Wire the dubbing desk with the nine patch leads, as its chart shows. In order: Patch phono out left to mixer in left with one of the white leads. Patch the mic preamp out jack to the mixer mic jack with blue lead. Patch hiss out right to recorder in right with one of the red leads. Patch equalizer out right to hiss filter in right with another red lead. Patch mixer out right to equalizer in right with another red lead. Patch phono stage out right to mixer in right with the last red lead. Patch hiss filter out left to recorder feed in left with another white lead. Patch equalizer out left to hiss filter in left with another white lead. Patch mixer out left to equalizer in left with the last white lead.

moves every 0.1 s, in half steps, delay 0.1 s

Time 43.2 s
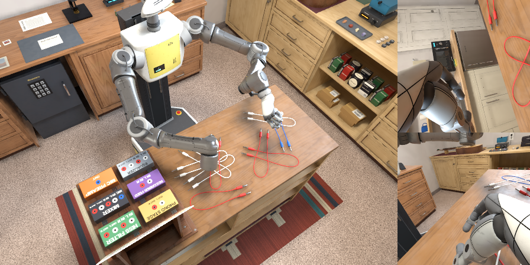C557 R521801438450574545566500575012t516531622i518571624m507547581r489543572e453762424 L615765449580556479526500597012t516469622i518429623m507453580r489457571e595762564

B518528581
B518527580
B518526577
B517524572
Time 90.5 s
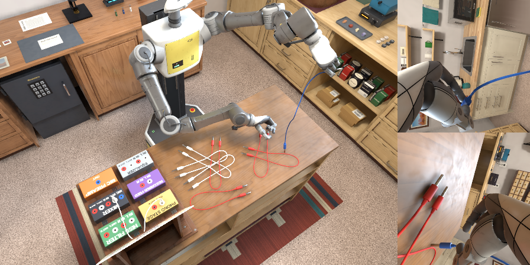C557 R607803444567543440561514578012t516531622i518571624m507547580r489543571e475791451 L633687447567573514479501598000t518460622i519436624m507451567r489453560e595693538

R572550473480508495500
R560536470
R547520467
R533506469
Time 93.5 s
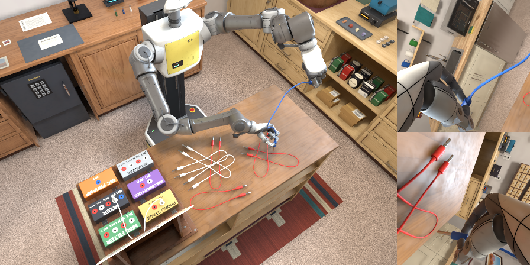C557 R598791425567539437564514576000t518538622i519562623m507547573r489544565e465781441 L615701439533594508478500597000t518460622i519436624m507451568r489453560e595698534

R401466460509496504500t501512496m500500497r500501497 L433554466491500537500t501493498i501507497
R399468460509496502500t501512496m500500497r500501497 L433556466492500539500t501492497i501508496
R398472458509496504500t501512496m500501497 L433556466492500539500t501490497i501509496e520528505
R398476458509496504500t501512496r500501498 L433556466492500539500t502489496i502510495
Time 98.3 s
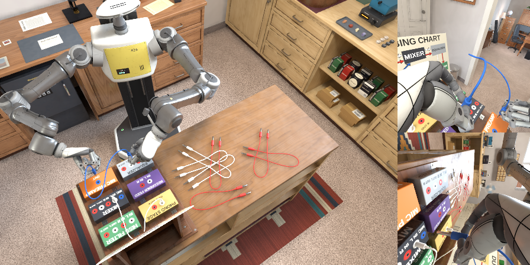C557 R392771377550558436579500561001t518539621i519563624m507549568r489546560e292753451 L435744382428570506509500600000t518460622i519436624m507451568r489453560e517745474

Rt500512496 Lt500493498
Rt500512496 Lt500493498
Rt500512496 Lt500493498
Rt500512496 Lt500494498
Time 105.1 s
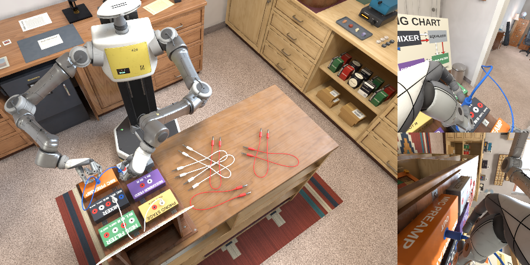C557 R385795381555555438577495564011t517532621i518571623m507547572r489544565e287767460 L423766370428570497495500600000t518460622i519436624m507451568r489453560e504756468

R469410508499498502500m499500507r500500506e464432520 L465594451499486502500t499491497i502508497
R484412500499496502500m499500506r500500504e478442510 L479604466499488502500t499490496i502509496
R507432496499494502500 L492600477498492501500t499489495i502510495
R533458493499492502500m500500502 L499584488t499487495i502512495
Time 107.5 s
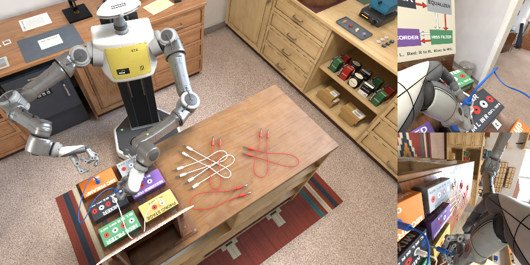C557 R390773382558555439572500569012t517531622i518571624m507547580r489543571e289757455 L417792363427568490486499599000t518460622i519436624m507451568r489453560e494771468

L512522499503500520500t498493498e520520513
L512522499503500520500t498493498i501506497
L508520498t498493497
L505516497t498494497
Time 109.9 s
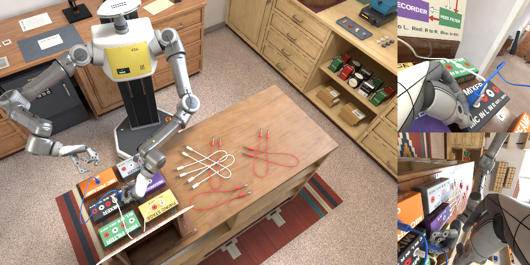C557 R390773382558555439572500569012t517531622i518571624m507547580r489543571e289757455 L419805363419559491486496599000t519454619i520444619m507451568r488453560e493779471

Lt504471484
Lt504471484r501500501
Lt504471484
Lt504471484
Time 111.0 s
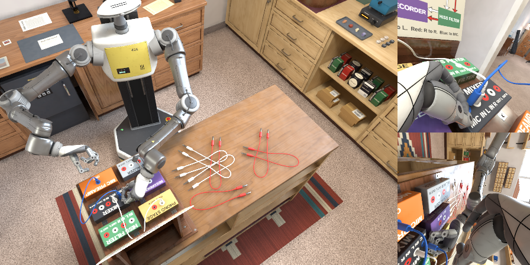C557 R390773382558555439572500569012t517531622i518571624m507547580r489543571e289757455 L418805363421560491486497599000t519455618i519438621m507453575r489457566e492779471

Lm500500502r500500505
Lt500503501
Lm500500502r500499506
L508514498t500499500m500500502r500499506
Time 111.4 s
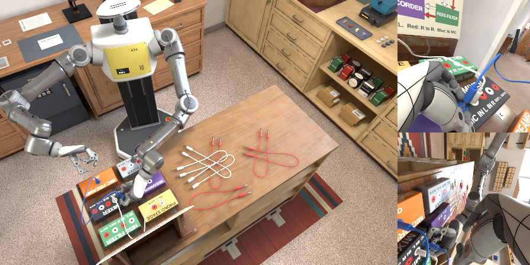C557 R389773382558554439572500569012t517531622i518571624m507547580r489543571e289757455 L417806363420560492487496599013t516470622i518429624m507453578r489457569e492779471

L511508495501498502500m500500502r500498506
L513504495r500498506
L513502495499500502500
L509494496r500499502
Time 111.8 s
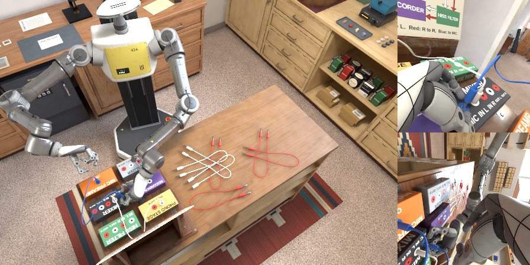C557 R390773382558555439572500569012t517531622i518571624m507547580r489543571e289757455 L418805363421560491486497599013t516470622i518429624m507453580r489456574e493779471

L505482495r500499501
L500474494r500500499
R502502499 L497472495r500501496
L497472495500500500500
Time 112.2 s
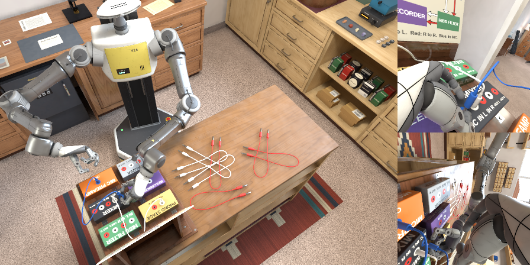C557 R390773382558555439572500569012t517531622i518571624m507547580r489543571e289757455 L418801363420560491486497599013t516470622i518429624m507453580r489455575e494777470

L497472495e512484497
L494480493e507486496
L488488493e501492498
L490498494
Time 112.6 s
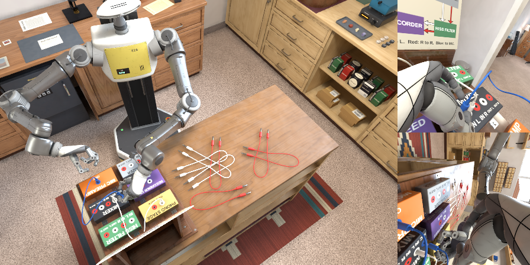C557 R390773382558555439572500569012t517531622i518571624m507547580r489543571e289757455 L416795362420560491486497599013t516470622i518429624m507453580r489456572e494774469

hold
hold
hold
hold
L504502493t500499500i500502500
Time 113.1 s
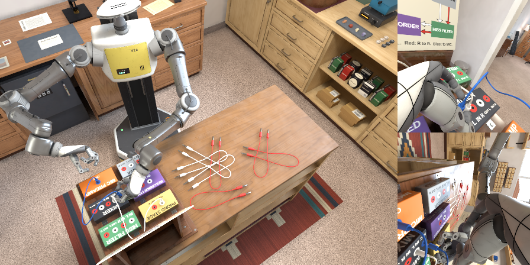C557 R390773382558555439572500569012t517531622i518571624m507547580r489543571e289757455 L415795362420560491486497599013t516470622i518429624m507453580r489456572e493774469

L506500490t501495500i500505500
Li500505500
L503502495t501495500i501506500
Lt501495500i501506500
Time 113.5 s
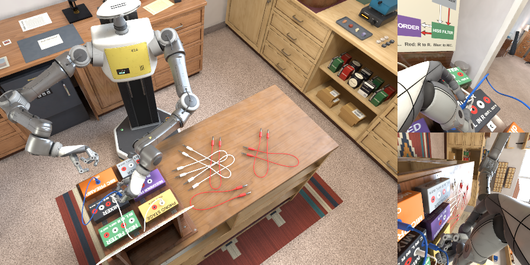C557 R390773382558555439572500569012t517531622i518571624m507547580r489543571e289757455 L415794361420560491487497599005t517465622i518434624m507453580r489456572e493773469

Lt501495500i501506500
Lt501495500i501506500
Lt501495500i501506499
L503510497t501495500i500505499
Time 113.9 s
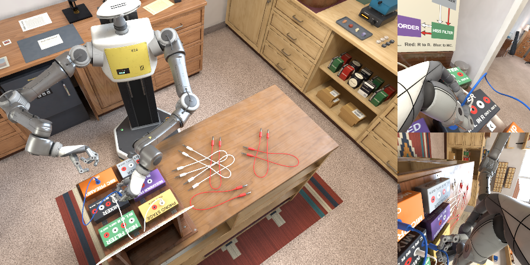C557 R390773382558555439572500569012t517531622i518571624m507547580r489543571e289757455 L415794361420560491486497599000t518459623i520441624m507453580r489456572e493773469

L504516499t500497499i500504498r500500499
L504520501t501494498i501506497m500500497r500500497
L506522500i501506497r500500497
L508524498t500494498i501507497m500500496r500500497
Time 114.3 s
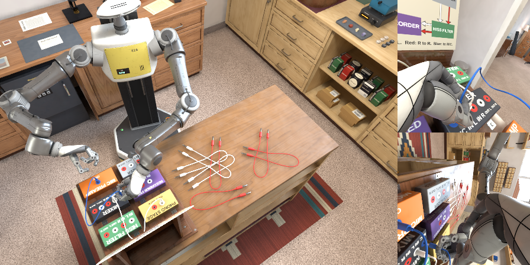C557 R390773382558554439572500569012t517531622i518571624m507547580r489543571e289757455 L415795362420560491487498599000t519455621i520445623m507453577r489456569e493775469

L507530494t500493498m500500497r500500497
L505534495t500492498i501508496m500500497r500500497
L507538494t501491497i502510495m500500497r500500497
L509524494t501489495i502511493m500500497r500500497
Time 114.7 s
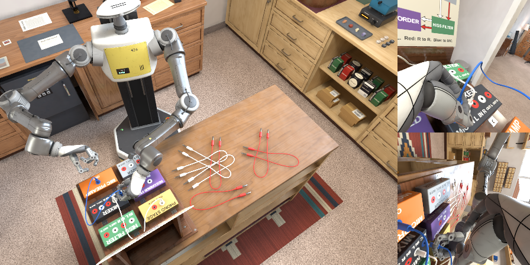C557 R389773382558555439572500569012t517531622i518571624m507547580r489543571e289757455 L415799362420560491487497599000t519456622i520445623m507453574r489456566e493776470

L511522495t501489495i502511494m500500497r500499497
L511522495t501488495m500500497r500499497
L511522493t501488495m500500497
L511518493t501488495m500499498r500499498
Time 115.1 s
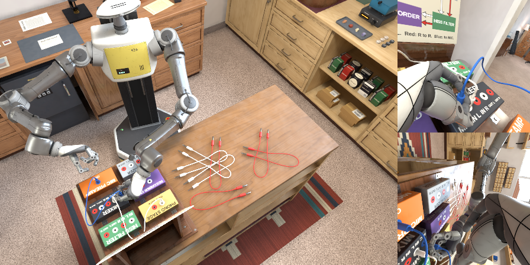C557 R390773382558554439572500569012t517531622i518571624m507547580r489543571e289757455 L415801363420560491487498599000t519456622i525446623m507453570r489455562e492778470

Lt501488495m500499498
L511512493t501488495m500499499r500499499
Lt501488496r499499499
Lt501488496
Lt501488495
L509510494t501490495i497509494r500500501
L505506495t500498498i496501497m500501505r501502504
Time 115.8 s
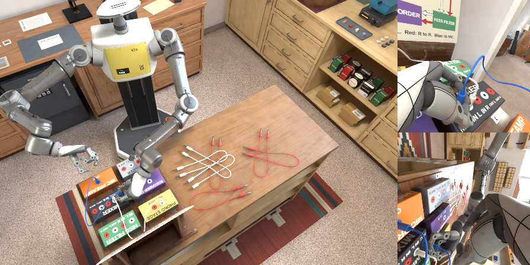C557 R390773382558554439572500569012t517531622i518571624m507547580r489543571e289757455 L415802363420560491487498599000t519456622i524446624m507452568r488454560e492778470

L503504497t498509500i496489500m500501506r500500507
Lt498514501i498483501m500501508r500502509
L509502496500500500500t498512501i497484501m500500504r500502507
L505496497499500496500m500500506
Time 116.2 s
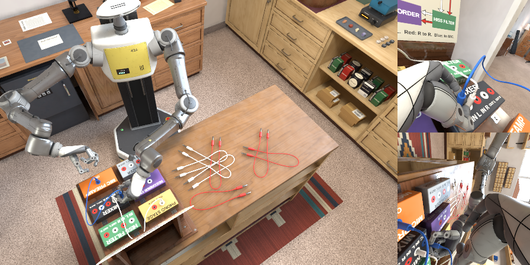C557 R390773382558555439572500569012t517531622i518571624m507547580r489543571e289757455 L415802363421560491486497599007t517466622i519433624m507453576r489456569e492778470

L505490495500500492500t500502500i499498500
L505486495499500488500i500501500
L507486494499500488500i500502500
L509488494499502490500
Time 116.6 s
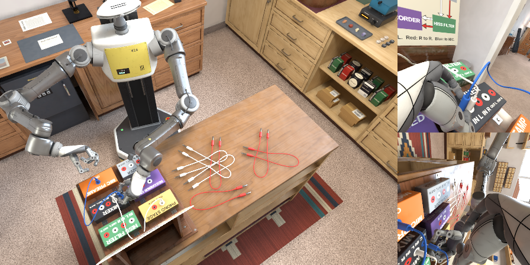C557 R390773382558555439572500569012t517531622i518571624m507547580r489543571e289757455 L416799362425565490486499599013t516469622i518428624m507453580r489457571e493775469

L509494494500502492500
L505498495
hold
hold
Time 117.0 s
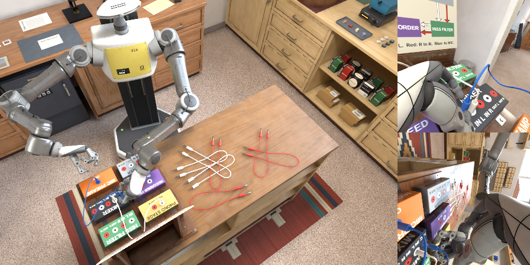C557 R390773382558555439572500569012t517531622i518571624m507547580r489543571e289757455 L417798362428568490487500599012t516469622i518429624m507453580r489457571e493773468

L503504497
hold
hold
L498504494t501496500i501504500
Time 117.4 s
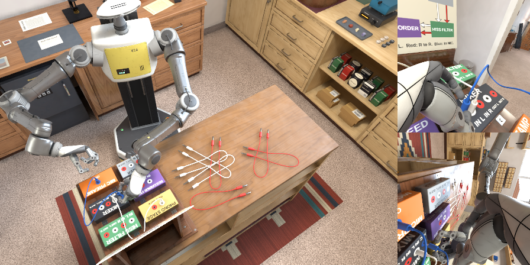C557 R390773382558555439572500569012t517531622i518571624m507547580r489543571e289757455 L417798362428568490487500599012t516469622i518429624m507453580r489457571e493773468

L495504495t501495500i501505500
L497504495t501495500i501505500
Lt501495500i500505500
Lt501495500i500505500
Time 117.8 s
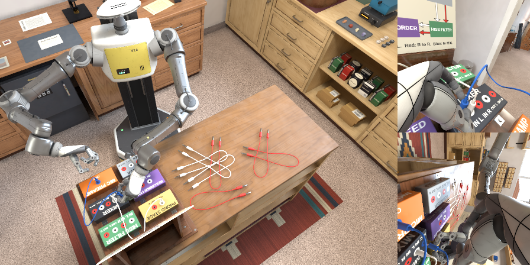C557 R390773382558555439572500569012t517531622i518571624m507547580r489543571e289757455 L416798362428568490487500599005t517464622i519434624m507453580r489457571e492773468

Lt501495500i501505500
Lt500496498i501505497m500500499
Lt501491496i502510494m500500497r500500497
L504506499494500508500t501487494i502513492m500500496
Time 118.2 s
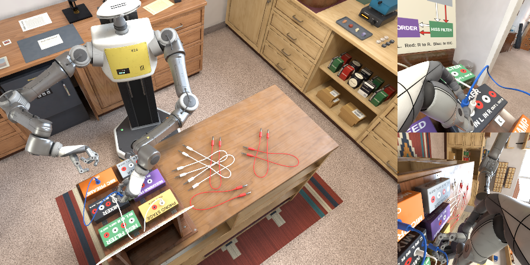C557 R390773382558555439572500569012t517531622i518571624m507547580r489543571e289757455 L416798362428568490487500599002t518462622i519437624m507453579r489457571e492773468

L507506502488500511500t501487495i502512494r500500497
L509506502490500511500t501486495i502512494m500500497r500500497
Lt501486495m500500497r500500497
Lt501486495m500500497r500499497
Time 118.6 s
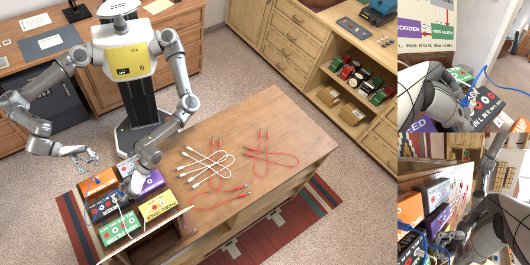C557 R390773382558555439572500569012t517531622i518571624m507547580r489543571e289757455 L417798363424563487487505599001t518462622i519437623m507453575r489457566e494778471

Lt501486495m500500497r500499497
Lt501486495m500500497r500499497
Lt501486495m500500497r500499497
Lt501486495m500500497
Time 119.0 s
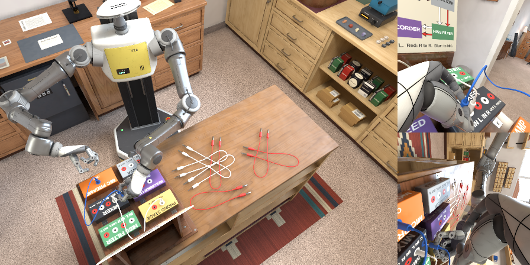C557 R390773382558555439572500569012t517531622i518571624m507547580r489543571e289757455 L417798362424563487487505599001t518462622i519437623m507453570r489455562e494778471

Lt501486495m500499498r500499499
Lt501486495m500499498r500498499
L503506495t502482493i503516492m500499500r500499500
Lt504471485i506526483
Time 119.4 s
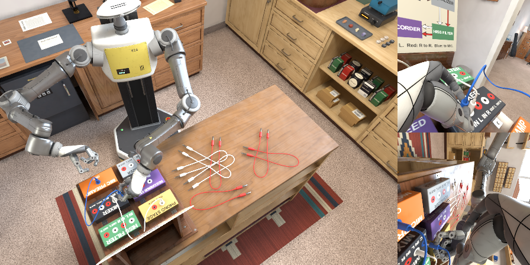C557 R390773382558555439572500569012t517531622i518571624m507547580r489543571e289757455 L417798362424563487487505599001t518462622i519437623m507452568r489454560e494778471

L503508495t504465480i507531477
L503510495t504464479
L502514493t505464479m500500499e507502504
L502520493t505464479i507531478r500500499
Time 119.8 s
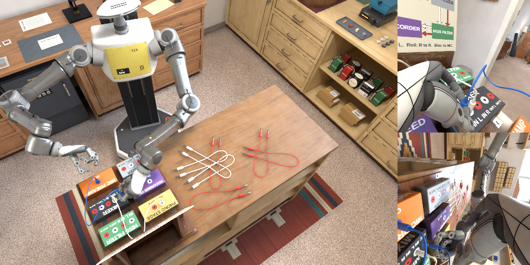C557 R390773382558554439572500569012t517531622i518571624m507547580r489543571e289757455 L416798363423563487487505599001t518462622i519438623m507452569r489454561e494778471

L502528493t505464479
L502534493t505464479
L502532493t505464479
L503536495t505464479
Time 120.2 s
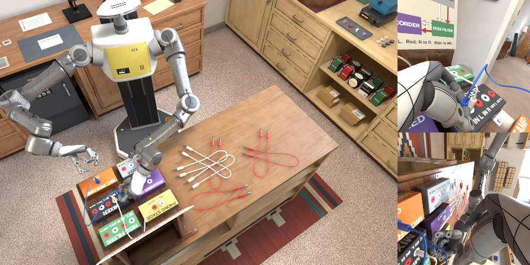C557 R390773382558555439572500569012t517531622i518571624m507547580r489543571e289757455 L416800363423563486487505599000t518461622i519438622m507452568r489454560e493779471

L502542493t505464479
L504548493t505465480i507531477
L504548493t504466481
L506532492t504467482
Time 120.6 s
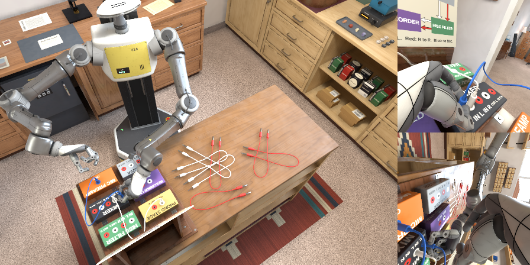C557 R389773382558554439572500569012t517531622i518571624m507547580r489543571e289757455 L415804363423563487487505599000t518459620i519438622m507452568r489454560e492780471

Lt504468484i507530478
Lt504471484i506525480
L521516493t503471484i506526480
Lt503471484
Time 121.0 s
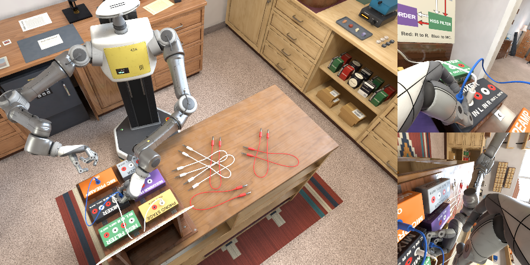C557 R389773382558554439572500569012t517531622i518571624m507547580r489543571e289757455 L414806363424564486487506599000t519454619i520444621m507452568r489454559e491781471

L519514493t503474486i505523483m500500501r500500501
L513512495t500489495i502509493m500501505r500501504
L509508496500500500500t498508501i499492501m500501510r500502508
L505506495t497515502i497485502m500500508
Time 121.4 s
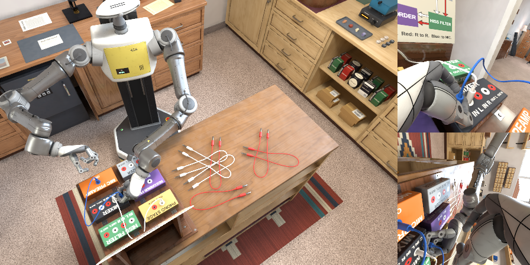C557 R390773382558554439572500569012t517531622i518571624m507547580r489543571e289757455 L414806363424564486487506599000t519455620i521443621m507453571r489455561e491781471

L503504495t497516502i498486502m499500507r500501506
L499502496i498491501r500500504
L497498497t499503501i499498501m500500502r500500505
R503500497500498500500 L497492497t500499500r500500506
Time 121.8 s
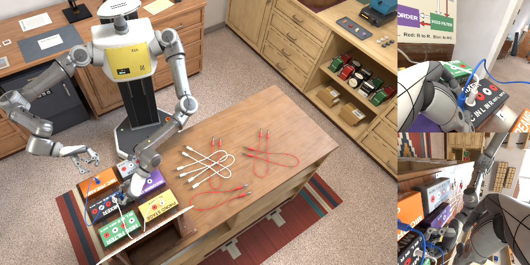C557 R390773382558555440572500569012t517531622i518571624m507547580r489543571e289757455 L414806363424564486486506599014t516471622i518428623m506453580r489457569e491781471

R510498497501496502500 L499488498i500501500r500499505
R514498496501496502500 L503486497t500499500r500499500
R517496495501494502500 L510478497r500500498
R520494497500494500500 L515462500
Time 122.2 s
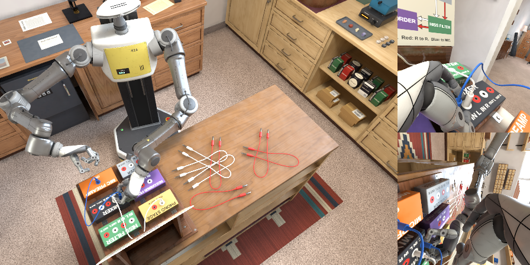C557 R391772382559555441571500571012t517531622i518571624m507547580r489543571e291757453 L414802363424564486487506599013t516469622i518429624m507453580r489456573e492780471

R526492495500492500500 L522444505502500499500r500500499e539470500
R530492496500490500500 L526430512r500500499e548462500
R540484496501486502500 L531420515502502501500
R555478496502482501500 L532418519502502501500
